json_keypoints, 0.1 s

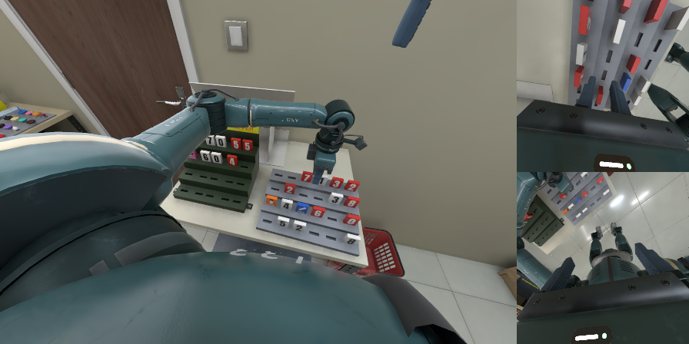R 288 -3 539, 0 0 -100, 0 -100 0, 110. L 496 118 143, 0 -1 -100, -93 -37 0, 27. Base. Head 37 47. Camera 93 48 557, 55 41 -73, 60 -80 0
{"right": {"points": [288.1, -3.0, 659.1, 288.2, 61.9, 539.0, 288.3, -68.1, 539.1]}, "left": {"points": [496.1, 119.0, 263.3, 474.5, 109.1, 143.4, 517.9, 126.2, 143.3]}, "base": [0.0, 0.0, 0.000], "head": [0.642, 0.822]}

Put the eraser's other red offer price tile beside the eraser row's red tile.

{"right": {"points": [288.2, -3.3, 659.0, 288.3, 61.7, 539.0, 288.3, -68.3, 539.0]}, "left": {"points": [509.8, 68.5, 260.3, 488.5, 58.6, 140.4, 532.0, 75.6, 140.3]}, "base": [0.0, -0.1, 0.000], "head": [0.639, 0.820]}
